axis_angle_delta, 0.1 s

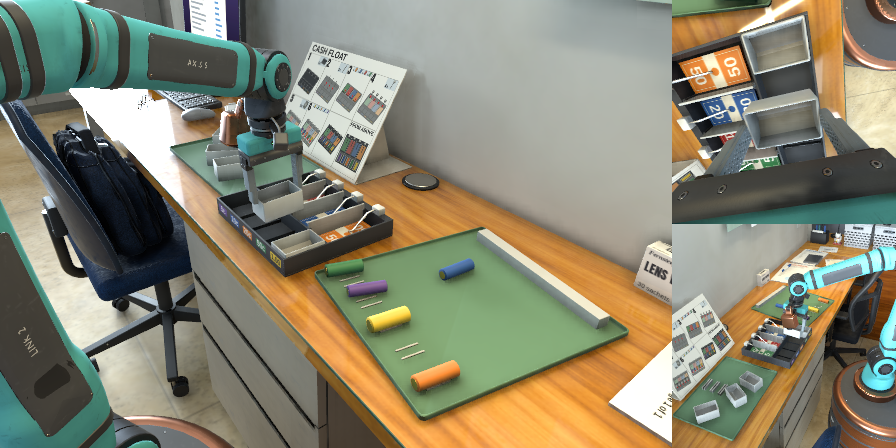R 440 296 119, 6 3 -100, -98 -20 -7, 87. Camera 198 -577 561, 34 80 -50, 92 -39 0

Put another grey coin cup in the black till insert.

position: -0.2 -2.8 -0.8; rotation: -0.30 -0.60 0.74 0.7; gripper: 7.7
